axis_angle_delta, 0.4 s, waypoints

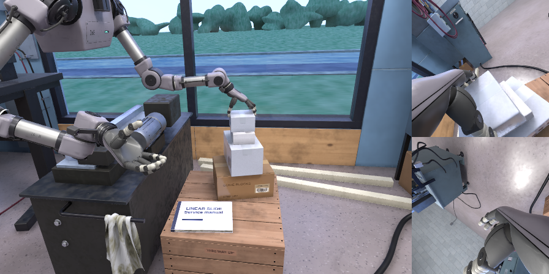R 366 -492 895, 83 -37 42, 33 -28 -90, 88, tips 15 -5 124, 25 98 125, 5 98 126, -15 99 121, -38 95 107. L 611 282 721, -2 1 -100, -100 -7 2, 96, tips 15 7 123, 28 -123 114, 5 -122 117, -18 -122 112, -41 -106 100. Base. Camera 561 -1057 1143, -9 92 -37, 100 8 -4

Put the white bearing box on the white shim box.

right position: 0.1 0.0 0.0; thumb: 0.0 0.0 0.0; index: 0.0 0.0 0.0; middle: 0.0 0.1 0.0; ring: 0.0 0.0 0.0; little: 0.0 0.2 -0.1
left position: 0.1 0.1 0.0; rotation: -0.09 -0.99 -0.10 0.1; thumb: 0.0 0.1 0.0; index: 0.0 -0.1 0.0; middle: 0.0 -0.1 0.0; ring: 0.0 -0.1 0.0; little: 0.0 -0.1 0.0
base: 0.0 0.0 0.0
